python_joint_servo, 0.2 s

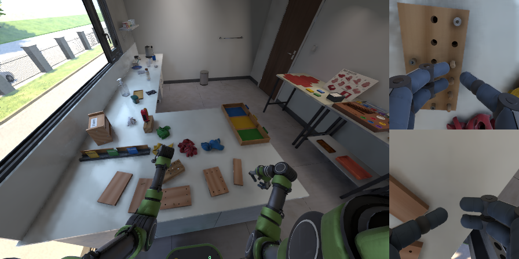R joints 40 3 104 37 -95 112, 434 -437 904, -3 -1 -100, -82 -58 3, 14, tips 0 -16 130, 12 15 130, -12 14 130. L joints -14 17 85 -27 -70 -136, 629 134 907, 4 0 -100, 88 47 3, 13, tips 0 16 146, 12 -15 146, -12 -14 147. Torso joints 699. Base. Head -6 43. Camera 116 -10 1710, 72 -7 -69, -10 -99 0
right.servo_j([0.702, 0.046, 1.817, 0.649, -1.654, 1.952])
right.gripper.move(0.014)
right.move_thumb(0.000, -0.016, 0.130)
right.move_index(0.012, 0.015, 0.130)
right.move_middle(-0.012, 0.014, 0.130)
left.servo_j([-0.243, 0.304, 1.479, -0.479, -1.226, -2.367])
left.gripper.move(0.013)
left.move_thumb(0.000, 0.016, 0.146)
left.move_index(0.012, -0.015, 0.146)
left.move_middle(-0.012, -0.014, 0.147)
torso.move(0.699)
base.move(0.000, 0.000, 0.000)
head.move(-0.103, 0.756)

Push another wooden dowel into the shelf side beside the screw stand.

right.move_thumb(0.000, -0.016, 0.129)
right.move_index(0.012, 0.015, 0.131)
left.servo_j([-0.244, 0.301, 1.473, -0.481, -1.218, -2.361])
left.move_thumb(0.000, 0.015, 0.146)
left.move_index(0.012, -0.014, 0.146)
